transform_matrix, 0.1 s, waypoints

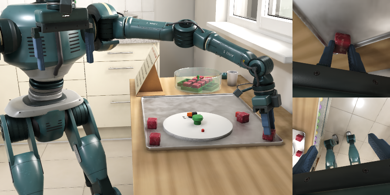R 471 -95 327, 0 0 -100, 0 -100 0, 110. L 608 518 39, 21 6 -98, -32 95 -1, 30. Base. Camera 1234 -374 492, -79 52 -31, 56 83 -2
right matrix: 1.000 0.000 0.000 0.471 0.000 -1.000 0.000 -0.095 0.000 0.000 -1.000 0.327; gripper: 0.110
left matrix: -0.924 -0.320 0.209 0.608 -0.313 0.947 0.065 0.518 -0.219 -0.005 -0.976 0.039; gripper: 0.030
base: 0.000 0.000 0.000

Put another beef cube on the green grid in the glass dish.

right matrix: 1.000 0.000 0.000 0.471 0.000 -1.000 0.000 -0.094 0.000 0.000 -1.000 0.327
left matrix: -0.922 -0.324 0.210 0.608 -0.318 0.946 0.066 0.518 -0.220 -0.005 -0.976 0.052; gripper: 0.029
base: 0.000 0.000 -0.001
